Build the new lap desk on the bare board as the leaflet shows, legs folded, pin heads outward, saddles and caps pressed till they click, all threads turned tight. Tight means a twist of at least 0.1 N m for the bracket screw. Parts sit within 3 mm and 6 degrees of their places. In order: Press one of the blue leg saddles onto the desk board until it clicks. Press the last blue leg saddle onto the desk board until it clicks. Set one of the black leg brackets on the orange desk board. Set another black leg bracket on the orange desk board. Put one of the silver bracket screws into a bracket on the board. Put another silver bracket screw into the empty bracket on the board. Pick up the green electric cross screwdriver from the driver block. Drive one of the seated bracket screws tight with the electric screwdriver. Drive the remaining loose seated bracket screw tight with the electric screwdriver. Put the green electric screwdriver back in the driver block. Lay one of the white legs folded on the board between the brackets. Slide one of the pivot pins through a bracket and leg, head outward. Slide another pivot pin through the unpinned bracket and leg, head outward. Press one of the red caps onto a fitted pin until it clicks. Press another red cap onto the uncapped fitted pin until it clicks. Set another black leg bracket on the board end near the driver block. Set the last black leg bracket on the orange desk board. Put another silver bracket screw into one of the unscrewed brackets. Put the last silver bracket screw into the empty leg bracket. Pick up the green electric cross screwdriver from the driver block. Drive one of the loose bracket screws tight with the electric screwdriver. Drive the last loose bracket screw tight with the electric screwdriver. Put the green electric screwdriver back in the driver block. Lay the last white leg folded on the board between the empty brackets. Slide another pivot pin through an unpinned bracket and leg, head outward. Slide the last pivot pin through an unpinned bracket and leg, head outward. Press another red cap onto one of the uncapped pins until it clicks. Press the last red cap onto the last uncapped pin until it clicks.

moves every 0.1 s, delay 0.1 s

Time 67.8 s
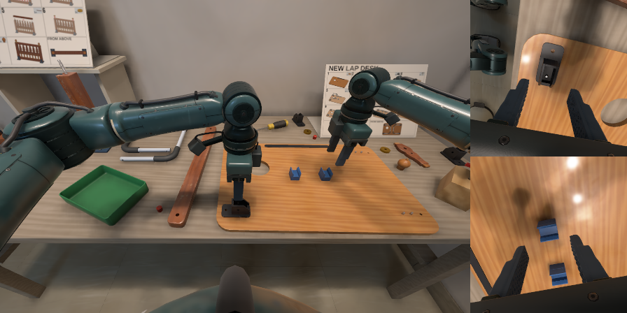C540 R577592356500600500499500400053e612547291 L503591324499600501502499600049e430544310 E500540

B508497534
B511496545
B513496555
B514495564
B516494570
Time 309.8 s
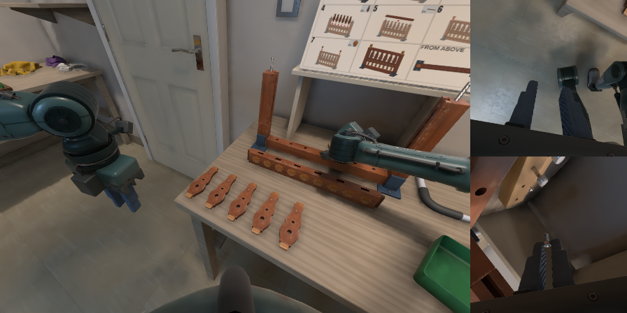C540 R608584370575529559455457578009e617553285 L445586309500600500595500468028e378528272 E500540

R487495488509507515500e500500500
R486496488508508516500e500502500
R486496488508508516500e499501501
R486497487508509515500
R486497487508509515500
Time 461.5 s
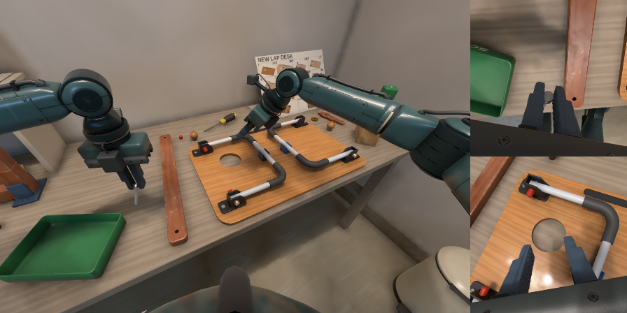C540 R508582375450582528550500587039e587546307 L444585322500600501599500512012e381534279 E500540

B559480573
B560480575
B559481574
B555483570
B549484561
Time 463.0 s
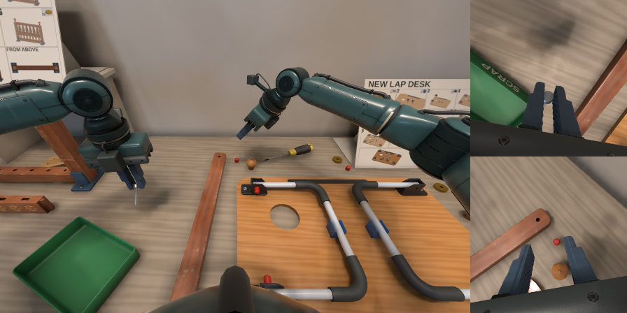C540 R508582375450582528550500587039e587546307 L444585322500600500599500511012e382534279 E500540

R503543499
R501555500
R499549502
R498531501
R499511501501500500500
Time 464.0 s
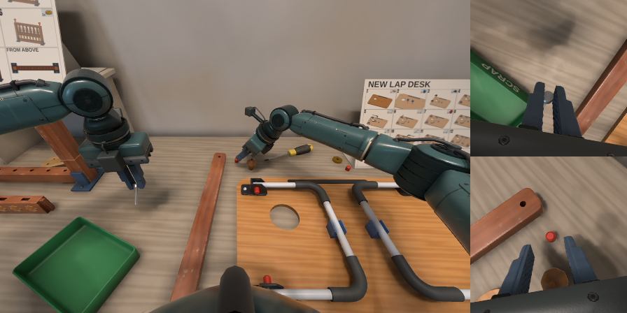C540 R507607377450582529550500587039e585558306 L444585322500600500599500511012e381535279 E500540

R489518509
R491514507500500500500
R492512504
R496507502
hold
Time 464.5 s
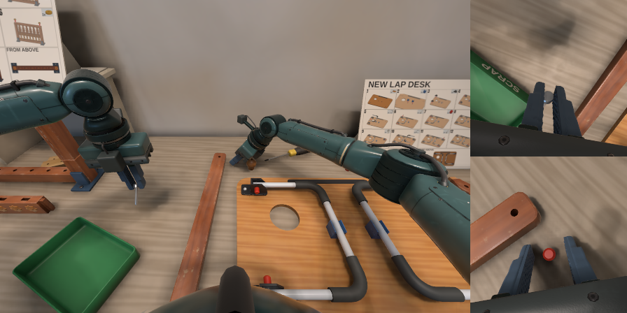C540 R501615381450582528550500587039e577562308 L444585322500600500599500511012e382535279 E500540

hold
R500500500500500500461
hold
hold
hold
hold
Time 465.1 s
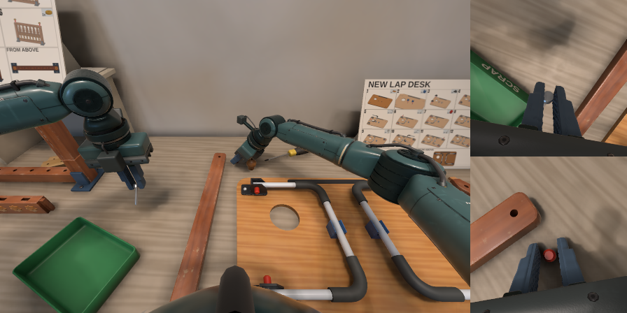C540 R501615381450582528550500587018e576562308 L444585322500600500599500511012e382535279 E500540

hold
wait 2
R500493501
R500486501
R500481500
R500481499
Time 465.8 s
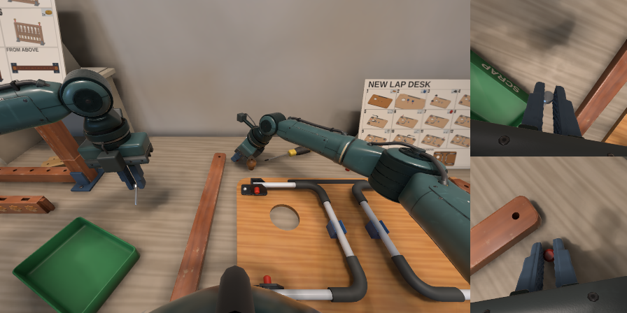C540 R501612381450582529550500587014e576561308 L444585322500600500599500511012e382535279 E500540

R500473500501498499500
R500467500503495498500
R499474499507491497500
R499487498510488495500e505492500
R499494497512486494500e507493499
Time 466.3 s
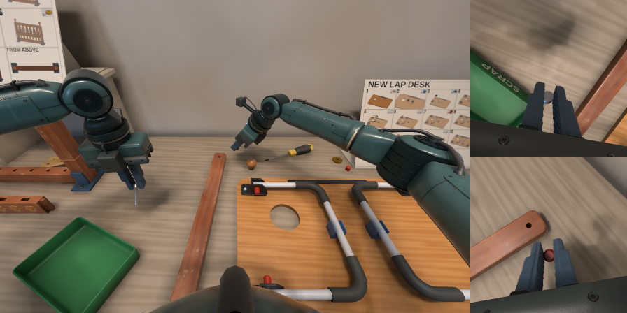C540 R501599381450582529544494590014e578555309 L444585322500600500599500511012e382535279 E500540

R499494497513485494500
R499495497512485494500
R498495497512486494500
R498495497512486494500
R498495497512486494500
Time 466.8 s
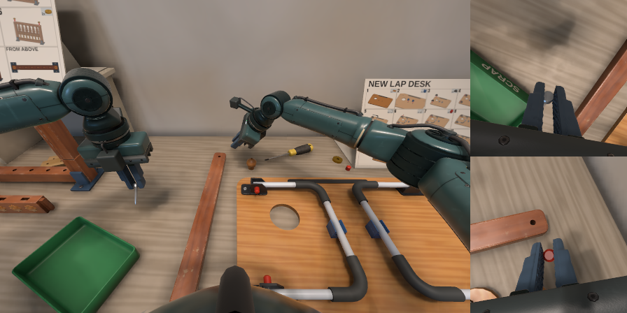C540 R501596379451580534517470594014e581552308 L444585322500600500599500511012e382534279 E500540

R499495497512486493500
R499496497512486493500
R498496496512486493500
R498497497512486492500
R498496497513487492500
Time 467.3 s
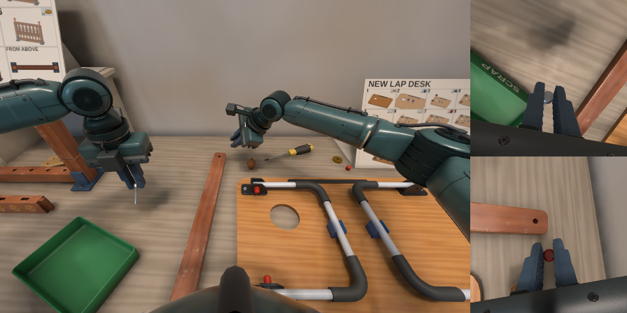C540 R500593377451578539489450586014e584551307 L444585322500600500599500511012e382534279 E500540

R498496497513487492500e504494499
R498496497512487492500e504492499
R498497497512487492500
R498498496512487492500
R498497497512487492500
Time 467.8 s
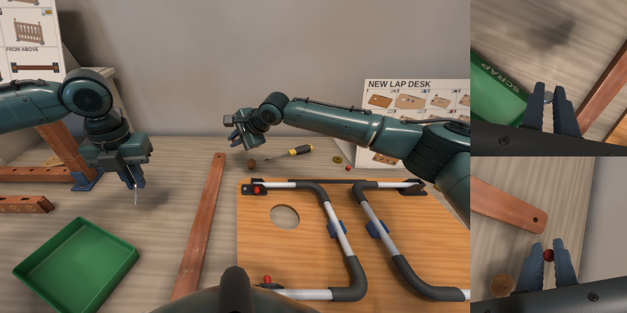C540 R499591376453576545462436567014e585548307 L444585322500600500599500511012e382534279 E500540

R498496497512487491500
R498497496512487490500
R497498495512488491500
R497498496512488491500
R497497496512488490500
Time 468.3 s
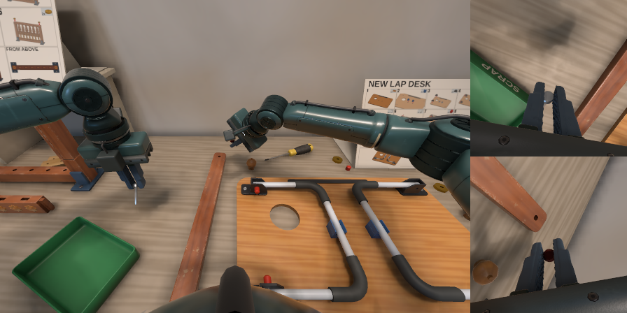C540 R498590374454573551438432540014e587546307 L444585322500600500599500511012e382534279 E500540

R496497495512488490500
R495498494512488490500
R495499493512488490500
R494498492512488489500
R493498490512488489500
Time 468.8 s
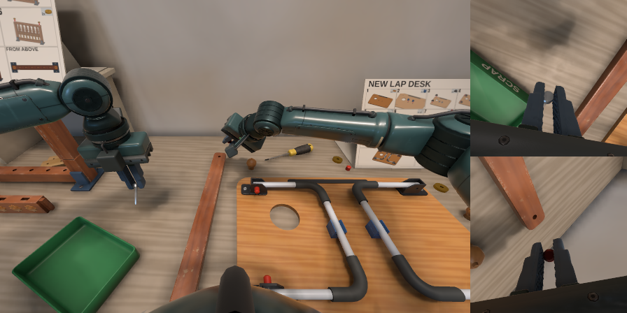C540 R495589371455569557421440510014e587544307 L444585322500600500599500511012e382534279 E500540

R492498489512489489500
R491498488512489489500
R489498486512489489500
R487498483512489489500
R485499480512490488500
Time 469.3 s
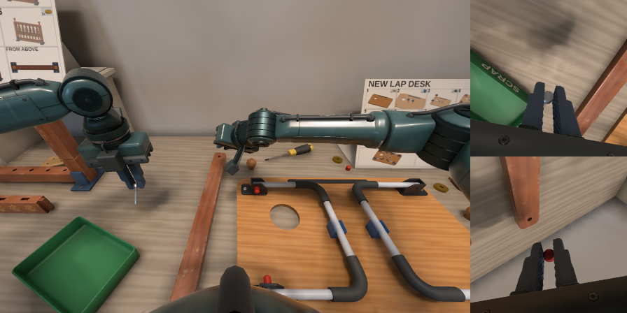C540 R491587365456565562411459481014e585541307 L444585322500600500599500511012e382534279 E500540

R483498478512490488500e486488504
R481498475512490488500e481490505
R478498471512490488500e479490505
R475499466511491487500e472492506
R474499465511491488500e468491505
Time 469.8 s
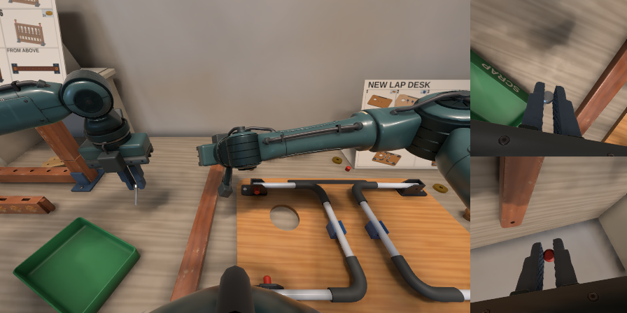C540 R481587353458560568411485458014e577537310 L444585322500600500599500511012e382535279 E500540

R482498477507494493500e479495503
Re493499501
R500500500500500500500
hold
hold
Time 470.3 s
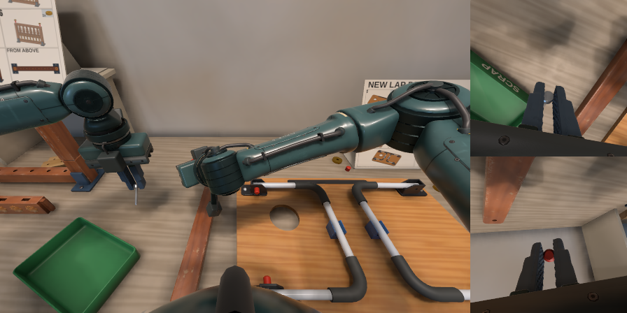C540 R474587343459557571414500450014e568535311 L444585322500600500599500511012e381535279 E500540

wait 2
B499499499
B499497497
B500494495
B500490492
B499486489
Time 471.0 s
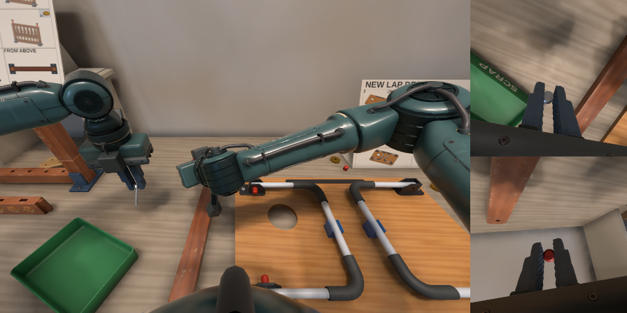C540 R474587343459557571413500450014e568535311 L444586322500600500599500511012e382535279 E500540

B499482486
B499479484
B499476481
B498473479
B498471477
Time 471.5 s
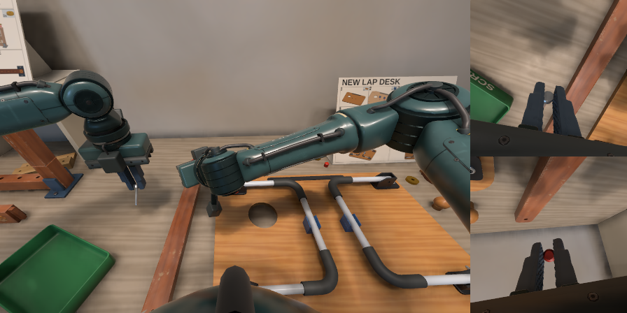C540 R474587343459557571413500450014e568535311 L444586322500600500599500511012e382535279 E500540

B498468475
B498466473
B497464472
B497463471
B497462470
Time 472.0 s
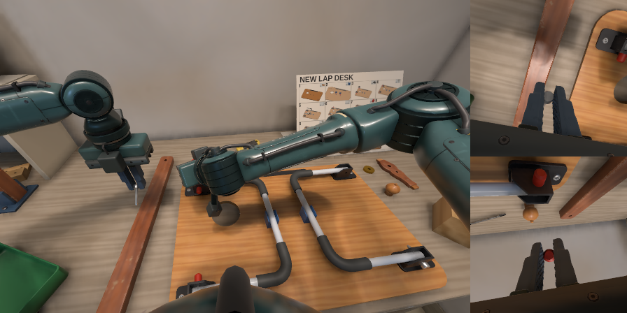C540 R474587343459557571413500450014e568535311 L444586322500600500599500511012e382535279 E500540

B498461469
B497460468
B497460468
B497460468
B497460469
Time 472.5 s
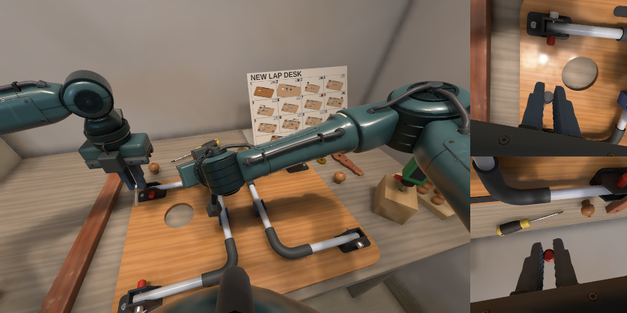C540 R474587343459557571413500450014e568535311 L444586322500600500599500511012e382535279 E500540

B497461469
B497462470
B498463471
B498465472
B498467474
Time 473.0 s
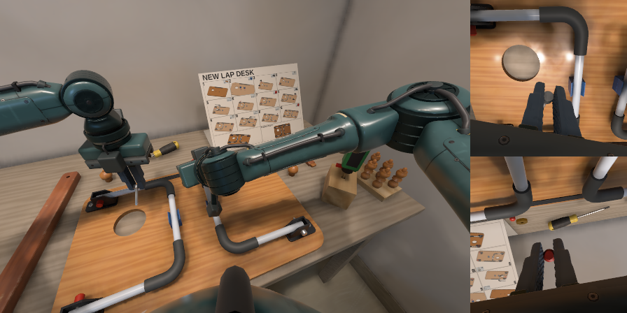C540 R474587343459557571413500450014e568535311 L444586322500600500599500511012e382535279 E500540

B498469476
B498471478
B498474479
B499478482
B499481485
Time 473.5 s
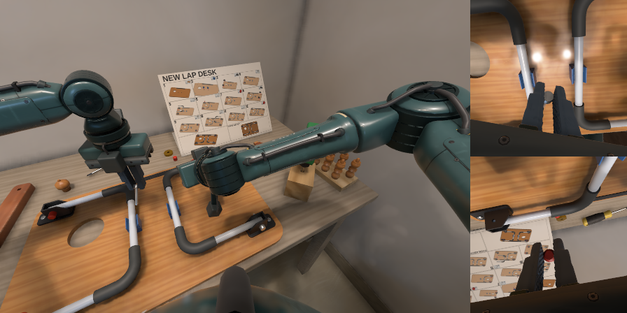C540 R474587343459557571414500450014e568535311 L444586322500600500599500511012e381535279 E500540

B499484487
B499487489
B500491492
B500494496
hold
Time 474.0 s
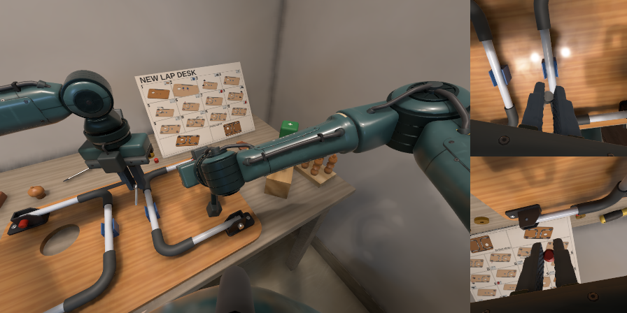C540 R474587343459557571414500450014e568535311 L444585322500600500599500511012e381535279 E500540

hold
hold
hold
hold
L504502524503495501500
